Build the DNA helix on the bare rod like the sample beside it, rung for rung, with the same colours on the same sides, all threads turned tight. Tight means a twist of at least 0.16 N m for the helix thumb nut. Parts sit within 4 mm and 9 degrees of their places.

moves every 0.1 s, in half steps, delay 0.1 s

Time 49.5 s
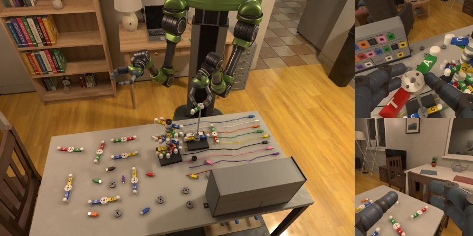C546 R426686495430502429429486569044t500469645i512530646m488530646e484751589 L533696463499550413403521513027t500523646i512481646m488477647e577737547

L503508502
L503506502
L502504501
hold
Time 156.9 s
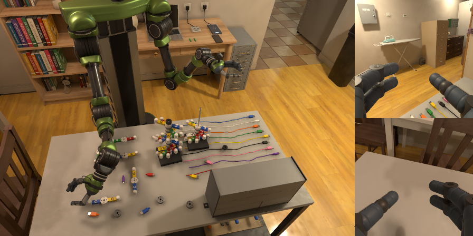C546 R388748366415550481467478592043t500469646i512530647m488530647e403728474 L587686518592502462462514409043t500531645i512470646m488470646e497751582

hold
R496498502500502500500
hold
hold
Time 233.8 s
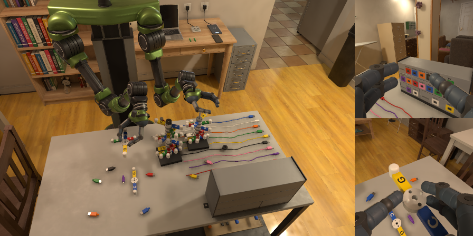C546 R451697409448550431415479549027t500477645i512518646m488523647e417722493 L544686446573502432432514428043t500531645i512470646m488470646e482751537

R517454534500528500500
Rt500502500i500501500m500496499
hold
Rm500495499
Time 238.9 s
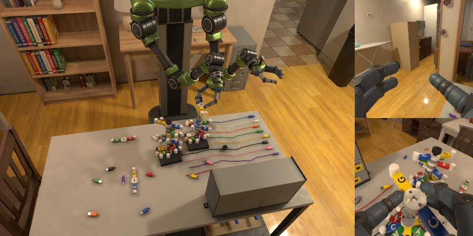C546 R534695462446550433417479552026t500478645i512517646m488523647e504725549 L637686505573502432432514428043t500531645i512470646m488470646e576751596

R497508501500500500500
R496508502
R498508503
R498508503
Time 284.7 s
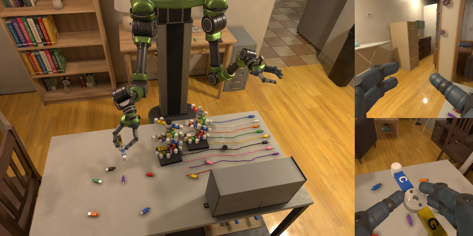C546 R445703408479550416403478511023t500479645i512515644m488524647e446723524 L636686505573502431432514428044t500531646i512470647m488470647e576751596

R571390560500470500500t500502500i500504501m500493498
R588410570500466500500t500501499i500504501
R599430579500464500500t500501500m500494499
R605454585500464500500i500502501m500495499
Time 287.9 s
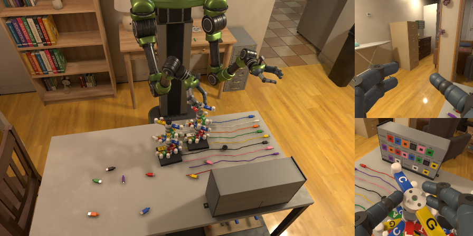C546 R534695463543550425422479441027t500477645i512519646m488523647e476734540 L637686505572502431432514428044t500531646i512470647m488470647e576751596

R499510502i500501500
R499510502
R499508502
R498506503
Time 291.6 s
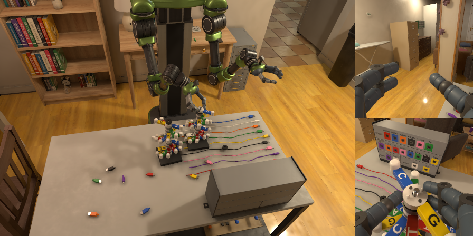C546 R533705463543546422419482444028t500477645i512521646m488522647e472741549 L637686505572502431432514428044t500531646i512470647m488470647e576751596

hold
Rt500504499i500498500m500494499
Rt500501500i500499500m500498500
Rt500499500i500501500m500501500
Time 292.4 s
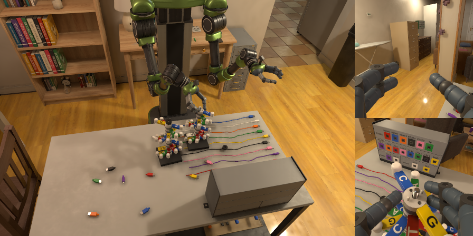C546 R533705463543546422419482444035t500473646i512524647m488526647e472741549 L637686505573502431432514428044t500531646i512470647m488470647e576751596

hold
hold
Ri500503500
hold
R496490502
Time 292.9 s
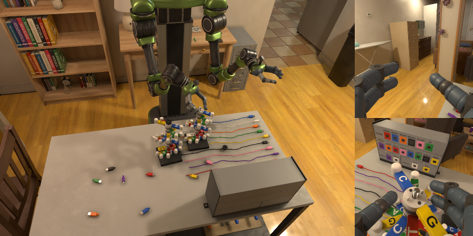C546 R533705463543546422419482444047t500468646i512531647m488532647e472741549 L637686505572502431432514428044t500531646i512470647m488470647e576751596

R496480502501500503500
R496472502501500506500
R498470503503502507500
R498470503503502507500
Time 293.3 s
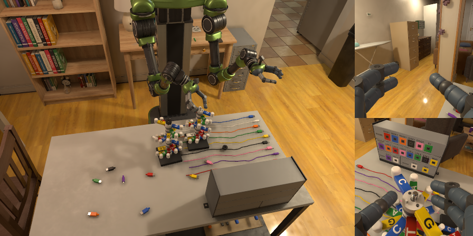C546 R533701463542548423419480444047t500468646i512531647m488532647e474738546 L637686505573502431432514428044t500531646i512470647m488470647e576751596

R498470503501500506500
R498478503501500506500
hold
hold
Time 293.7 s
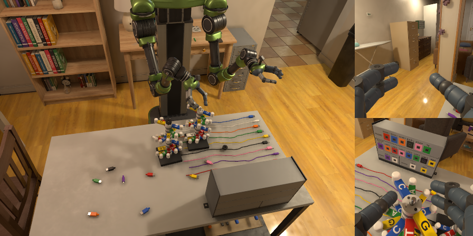C546 R533697464540550423420478444047t500468646i512531647m488532647e476736543 L637686505572502431432514428044t500531646i512470647m488470647e576751596

hold
L477516484505498508500
R496496502t500501499i500499500m500498499 L456534464510494518500
R495478504t500501500 L429556440518490532500
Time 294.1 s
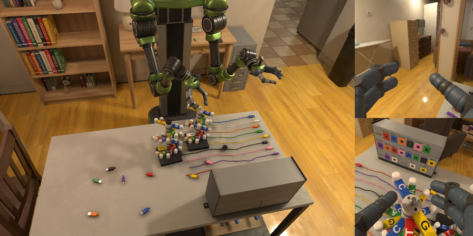C546 R533697464539550423420478445046t500468646i512531647m488531647e476736543 L634689502573507432432512428044t500531646i512470647m488470647e575751596

R491458511t500501500 L415568429525488543500
R480446532i500499500 L407578422530486551500
R465448554498500499500 L405580421531484557500
R433460555494510499500 L405580421533484558500
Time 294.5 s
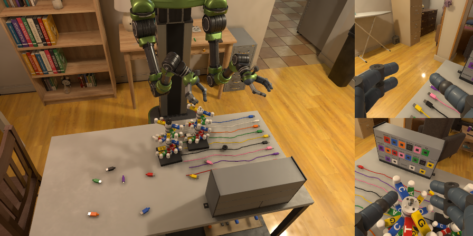C546 R530690468540550423420478445044t500469646i512530647m488530646e477733540 L619703489572538442436506424044t500531646i512470647m488470647e572749585

R403472539490520496500 L405580421532484559500
R378486512486526496500 L408580420533484560500
R364496492484528495500 L409582419533484560500
R358502479483528497500 L409580419533484560500
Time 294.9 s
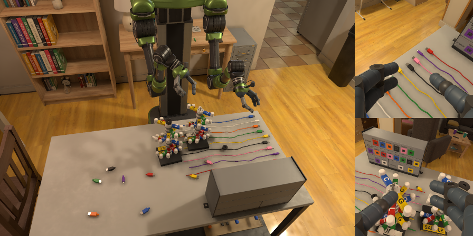C546 R511686472530543415413476457044t500469646i512530647m488530646e469738543 L603718475557571460443499418044t500531646i512470647m488470647e570742569

R357504473483528497500 L409582419533484558500
R358504472483530497500 L409582419531484557500
R360506473483532497500 L411584420529484556500
R360504475482536496500 L414586422528486554500
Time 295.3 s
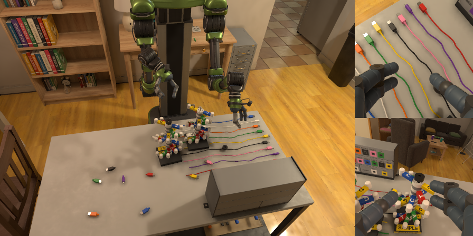C546 R486687466515534407406475475044t500469646i512530647m488530646e457743548 L586733461532593481452498412044t500531646i512470647m488470647e568733556

R359504477480538495500 L420588428527486552500
R359502482477540495500 L437586442523488547500
R358502486475542494500 L457576459518488539500
R357502492475544494500 L478550479510492525500
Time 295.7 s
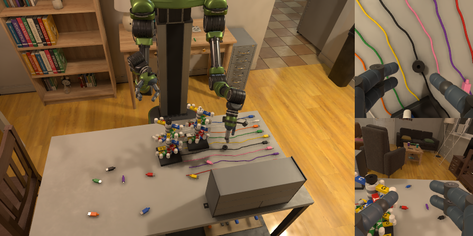C546 R461688462494522403403477501044t500469646i512530647m488530646e450747558 L574748450505600498460500408044t500531646i512470647m488470647e568725547

R358500498475546494500 L493524493
R359496505475544494500
R364496511477542495500
R381496514480534497500
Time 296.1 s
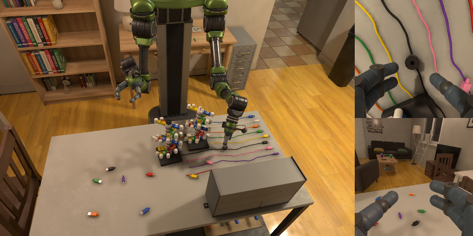C546 R435687462470508405406483529044t500469646i512530647m488530646e446750568 L572752449500600500462500408044t500531646i512470647m488470647e569724547

R407496514485526498500
R443496509
R475498506496508500500
hold
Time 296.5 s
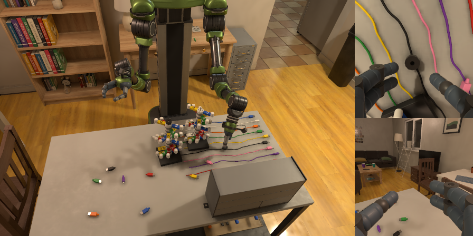C546 R422687463459503409410486540044t500469646i512530647m488530646e445751572 L572752449500600500462500408044t500531646i512470647m488470647e569724547

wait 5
R502498501
hold
hold
hold
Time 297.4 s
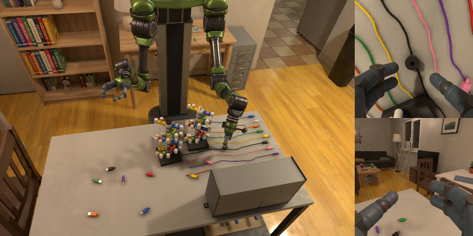C546 R423687463458502409410486541044t500469646i512530647m488530646e445751572 L573752449500600500461500408044t500531646i512470647m488470647e569724547

L502526501
L502550501
L502566501
L502558501
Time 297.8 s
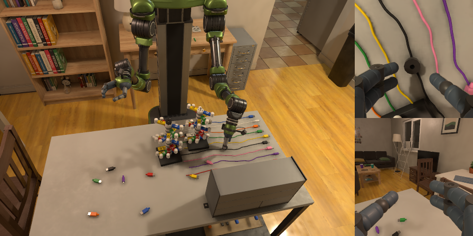C546 R423687463458502409410486541044t500469646i512530647m488530646e445751572 L573758449500600500462500408044t500531646i512470647m488470647e569726548

L501546503
L501532503
L501516503
hold
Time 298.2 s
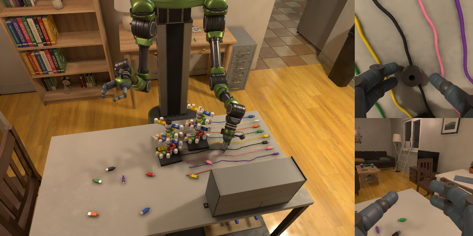C546 R423687463458502409410486541044t500469646i512530647m488530646e445751572 L573765449500600500462500408044t500531646i512470647m488470647e569727550

hold
Lt500496500i500504500m500504500
Lt500492500i500507500m500508500
Lt500492498i500506499m500506499
Lt500497500i500503500m500503500
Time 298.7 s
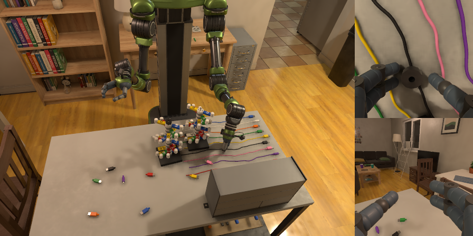C546 R423687463458502409410486541044t500469646i512530647m488530646e445751572 L573765449500600500462500408034t500526646i512475647m488475647e569727550

Lt500496500i500505500m500505500
hold
Lt500498500i500502500m500502500
Lt500488496i500510497m500509497
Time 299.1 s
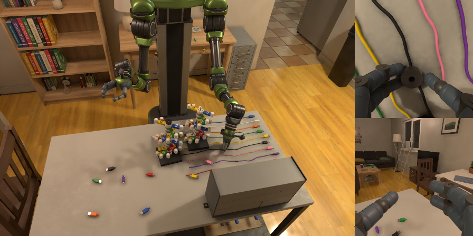C546 R423687463458502409410486541044t500469646i512530647m488530646e445751572 L573765449500600500462500408025t500522645i512479647m488479647e569727550

Lt500480492i500516495m500515495
L501486503i500515495
L501472503t500484494
L499450502t500486495i500513496m500512496
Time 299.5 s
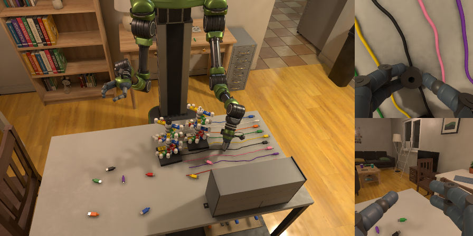C546 R423687463458502409410486541044t500469646i512530647m488530646e445751572 L573765449500600500461500408020t500518644i512481646m488481646e569727549

L500438500t500488495i500512496
L499450502t500488496i500511496m500511497
R501498503 L501472503t500489496m500510497
hold
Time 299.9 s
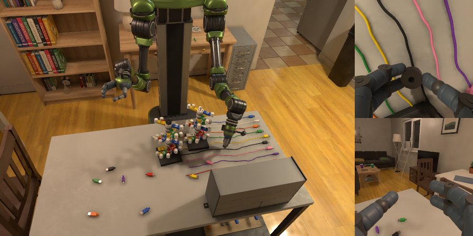C546 R423687463458502409410486541044t500469646i512530647m488530646e445751572 L573756449500600499462500408021t500518644i512481646m488481646e569726548

Lt500490497i500510497
hold
Lm500509497
Li500509497
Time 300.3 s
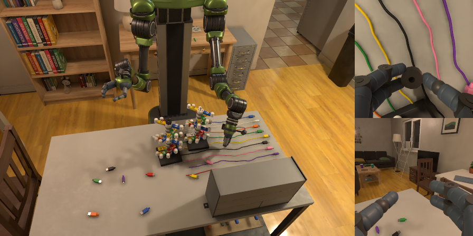C546 R423687463458502409410486541044t500469646i512530647m488530646e445751572 L573755449500600500462500408021t500519644i512481646m488481646e569725548

R501496503 L502496501t500491497m500508497
R501492503e499492497 L502492501i500508497e502490497
R501484503e499484497 L502484501m500507498e502482497
R501474503e500476500 L501476503e501472498
R501466503e500466500 L501466503m500508498e501464498
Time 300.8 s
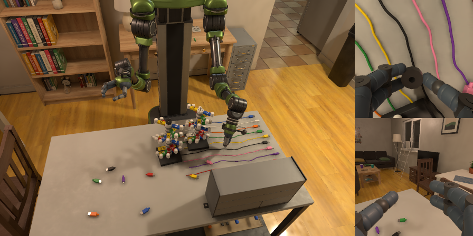C546 R423685463458502409410486541044t500469646i512530647m488530646e445749571 L573754449500600500461500408021t500519644i512481646m488481646e569723548

R501458503e500458500 L501458503e501456498
R501452503e499452497 L499450502e499450497
R501444503e498448492 L499444502e500446496
R501436503e497446486 L499436502e501444494
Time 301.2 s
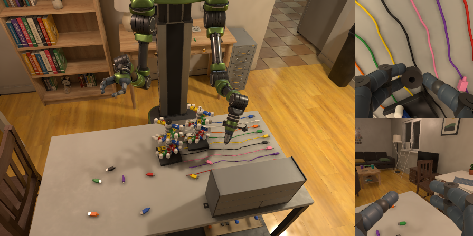C546 R423678463458502409410486541044t500469646i512530647m488530646e445742571 L573747449500600500462500408021t500519644i512481646m488481646e569716547

R501436503e496446488 L501438503e501444494
R501442503e499448494 L501442503e502444497
R501448503e500448500 L501448503e501446498
R501446503e499448497 L501446503e502444497
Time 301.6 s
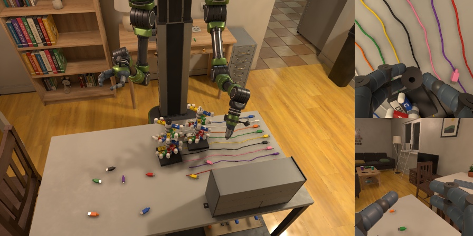C546 R423668463458502409410486541044t500469646i512530647m488530646e445732570 L573736449500600500461500408021t500519644i512481646m488481646e569706547

R501448503e500448500 L501448503e502446497
R501448503e501448498 L501446503e502444497
R501448503e501448498 L501446503e502444497
R501448503e501448498 L501448503e502446497
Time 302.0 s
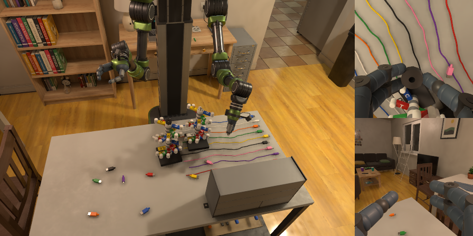C546 R423659463458502409410486541044t500469646i512530647m488530646e445723570 L573727449500600500461500408021t500519644i512481646m488481646e569697547

R501446503e500448496 L501446503e500444496
R501446503e499448497 L501448503e502446497
R501448503e501448498 L501448503e502446497
R501450503e500448500 L501450503e502446497
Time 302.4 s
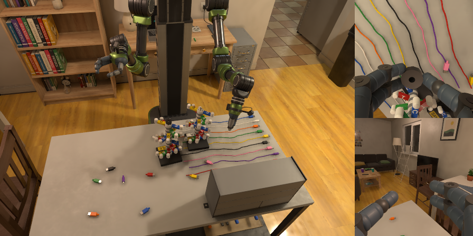C546 R423649463458502409410486541044t500469646i512530647m488530646e445714570 L573718449500600500461500408021t500519644i512481646m488481646e569688547

R501446503e499448497 L501446503e500444496
R501446503e499448497 L501446503e500444496
R501446503e499448497 L501448503e500444496
R501450503e500448500 L499450502e502446497
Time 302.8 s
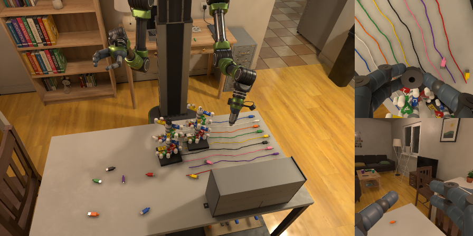C546 R423640463458502409410486541044t500469646i512530647m488530646e445705570 L573709449500600500461500408021t500519644i512481646m488481646e569679547

R501448503e499448497 L501448503e500444496
R501448503e501448498 L501446503e500444496
R501444503e499448497 L501444503e502444497
R501446503e501448498 L501448503e502444497
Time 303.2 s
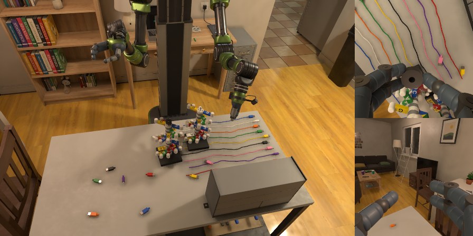C546 R423632463458502409410486541044t500469646i512530647m488530646e445696570 L573700449500600500461500408021t500519644i512481646m488481646e569670547

R501446503e499448497 L501446503e500444496
R501446503e499448497 L501446503e500444496
R501446503e499448497 L501446503e500444496
R501446503e499448497 L501446503e500444496
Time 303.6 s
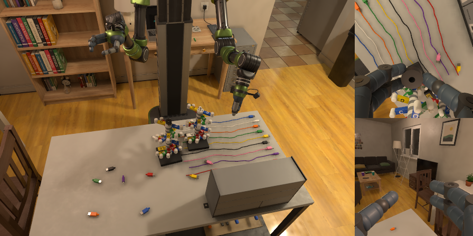C546 R423623463458502409410486541044t500469646i512530647m488530646e445687570 L573691449500600500461500408021t500519644i512481646m488481646e569661547

R501448503e500448500 L501448503e502444497
R502448504e500448500 L501448503e502444497
R502448504e500448500 L501448503e502444497
R502448504e501448498 L501448503e502444497
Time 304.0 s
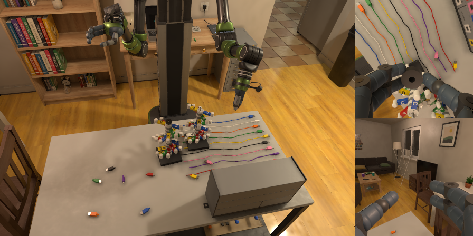C546 R423614463458502409410486541044t500469646i512530647m488530646e445678570 L573682449500600500461500408021t500519644i512481646m488481646e569652547

R501448503e499448497 L501448503e500444496
R501448503e499448497 L501448503e500444496
R501448503e499448497 L501448503e500444496
R500450504e500448500 L501450503e501446498
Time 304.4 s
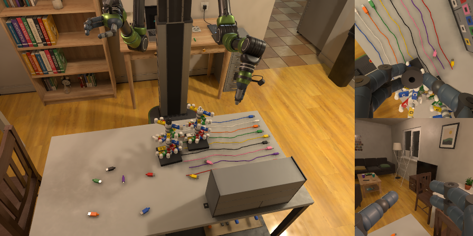C546 R423605463458502409410486541044t500469646i512530647m488530646e445669570 L573673449500600500461500408021t500519644i512481646m488481646e569643547

R500456504e503450507 L501456503e501448498
R500464504e504458509 L501464503e501454498
R501474503e501468506 L501474503e501466498
R501484503e500482500 L500484504e501480498
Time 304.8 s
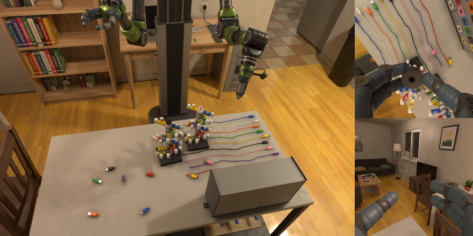C546 R423598463458502409410486541044t500469646i512530647m488530646e445662572 L573666449500600500462500408021t500519644i512481646m488481646e569636548

hold
L501496503
hold
hold
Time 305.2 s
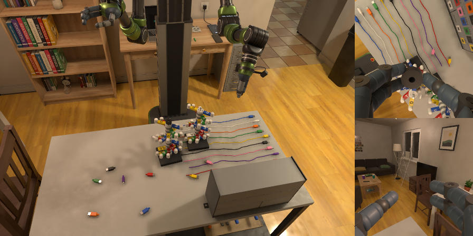C546 R423597463458503409410486541044t500469646i512530647m488530646e445661572 L573665449500600500461500408021t500519644i512481646m488481646e569635548

hold
hold
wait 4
L471516513
L439534523
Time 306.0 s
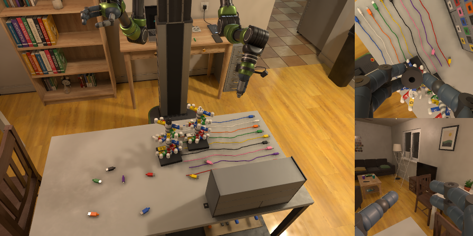C546 R423596463458502409410486541044t500469646i512530647m488530646e445661572 L573665449500600500462500408021t500519644i512481646m488481646e569635548

L403556536
L385566542
L376572546
L373574546
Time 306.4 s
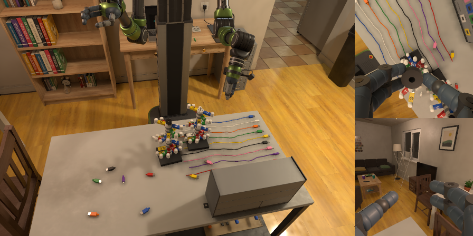C546 R423596463458502409410486541044t500469646i512530647m488530646e445661572 L556675454500600500462500408021t500519644i512481646m488481646e560643556

L374574545t500492498i500508498m500509497
L377574544
L392566539
L411552534
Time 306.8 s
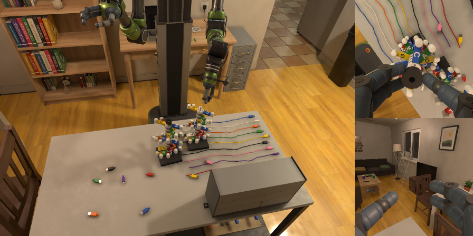C546 R422596463458502409410486541044t500469646i512530647m488530646e445661572 L534688462500600500462500408021t500520645i512481646m488482646e552648564

L446530523t500492497i500506498m500507497
L476514513t500493498i500505499m500506498
hold
hold
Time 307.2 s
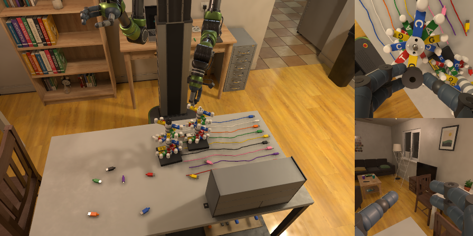C546 R422596463458502409410486541044t500469646i512530647m488530646e445661572 L525694465500600500462500408021t500520645i512481646m488482646e550649566

hold
Lt500494498
Li500505498m500505498
L503496502
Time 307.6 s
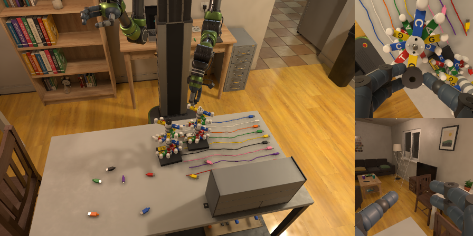C546 R423596463458502409410486541044t500469646i512530647m488530646e445661572 L525694465500600500462500408022t500520645i512481647m488481646e550649566

hold
Lm500506498
Lt500492498i500506498m500507498
Lt500491497i500507498m500508498
hold
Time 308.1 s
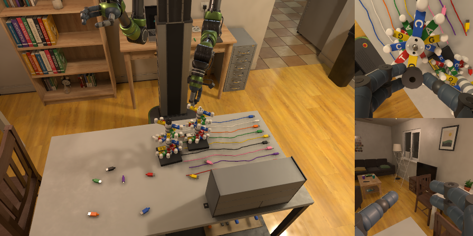C546 R422596463458502409410486541044t500469646i512530647m488530646e445661572 L525694465500600500462500408021t500520645i512481646m488481646e550649566

hold
L517498496
L531500491
L542500486t500493498m500507498
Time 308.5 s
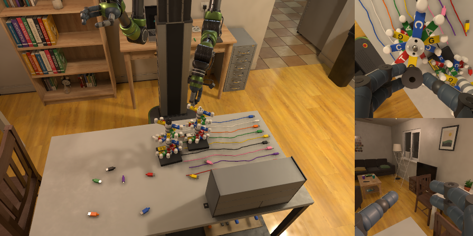C546 R422596463458502409410486541044t500469646i512530647m488530646e445661572 L527694464500600500462500408021t500519645i512481646m488481646e551649565

L542502486
L533502488
L523500493
L513502498
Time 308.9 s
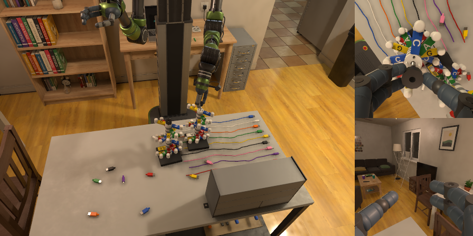C546 R423596463458502409410486541044t500469646i512530647m488530646e445661572 L533694461500600500462500408021t500520645i512481646m488481646e553648563

L506506501i500506498
L501510503m500506498
L501510503
L501508503
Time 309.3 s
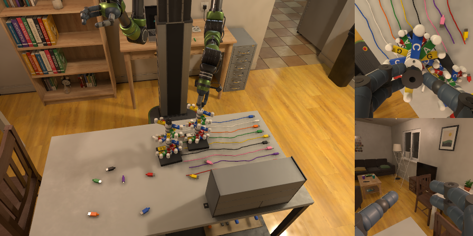C546 R422596463458502409410486541044t500469646i512530647m488530646e445661572 L533696461500600500462500408021t500520645i512481646m488481646e553648563

L501506503
L501506503
L501506503
hold
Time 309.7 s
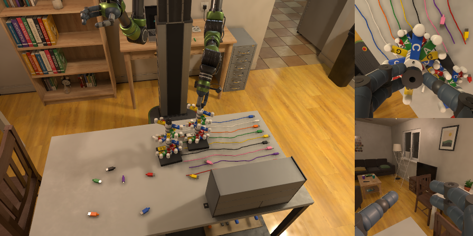C546 R422596463458502409410486541044t500469646i512530647m488530646e445661572 L533697461500600500462500408021t500520645i512481646m488481646e553648563

hold
hold
hold
L502502504
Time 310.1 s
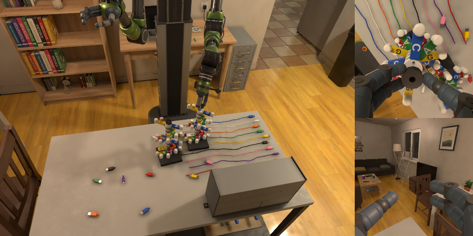C546 R422596463458502409410486541044t500469646i512530647m488530646e445661572 L533698461500600500461500408021t500520645i512481646m488481646e553648564

L501506503
L501508503
L501508503500508500500
L502506504500546500500
